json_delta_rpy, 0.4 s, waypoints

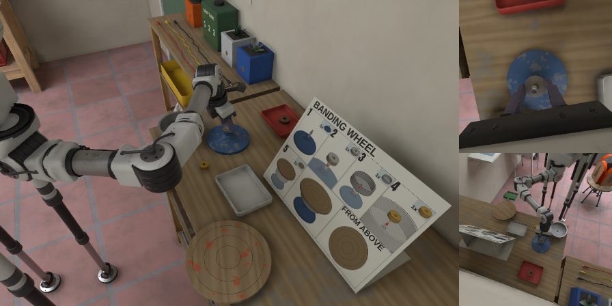R 770 239 71, 25 11 -96, 42 -91 0, 41. Base. Camera 680 -591 766, 8 70 -71, 99 -12 0

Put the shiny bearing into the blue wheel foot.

{"arm": {"position": {"x": 0.0, "y": 0.1, "z": -2.9}, "grip": 0.48}, "base": {"forward": -0.2, "left": 0.0, "turn_left": 0.0}}
